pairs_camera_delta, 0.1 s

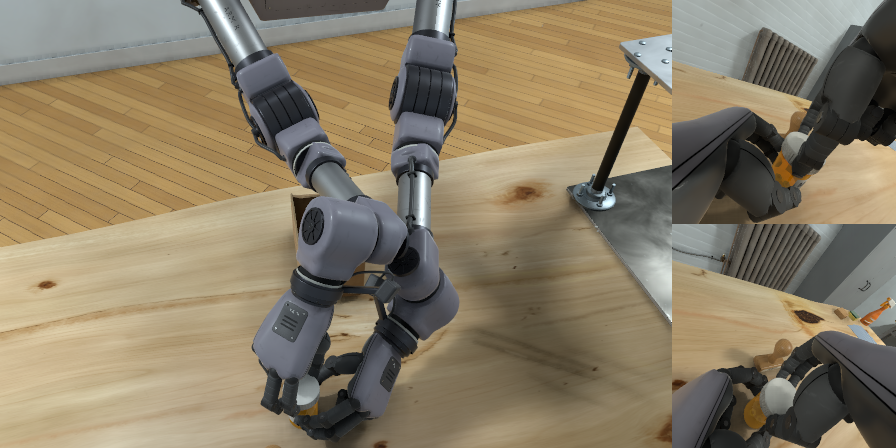R -44 213 792, 1 70 71, -55 59 -59, 39, tips 13 20 124, 23 74 125, 5 74 124, -12 43 56, -28 40 51. L -41 242 825, -88 38 28, -9 -71 69, 34, tips 14 -24 124, 23 -72 125, 5 -73 125, -12 -42 56, -28 -40 51. Base. Camera 793, 0 -70 -72

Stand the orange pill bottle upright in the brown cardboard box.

R: position x=+0 y=-1 z=+2 rotation rx=+0.0 ry=-0.3 rz=-0.4 grip=-15 thumb thumb_x=+11 thumb_y=+43 thumb_z=-17 index index_x=-2 index_y=-22 index_z=-6 middle middle_x=+0 middle_y=-20 middle_z=-7 ring ring_x=+0 ring_y=+0 ring_z=+0 little little_x=+0 little_y=+0 little_z=+0 | L: position x=+0 y=-1 z=+2 grip=-15 thumb thumb_x=+6 thumb_y=-40 thumb_z=-17 index index_x=-2 index_y=+23 index_z=-6 middle middle_x=+0 middle_y=+22 middle_z=-8 ring ring_x=+0 ring_y=+0 ring_z=+0 little little_x=+0 little_y=+0 little_z=+0 | base forward=+0 left=+0 turn_left=+0.0
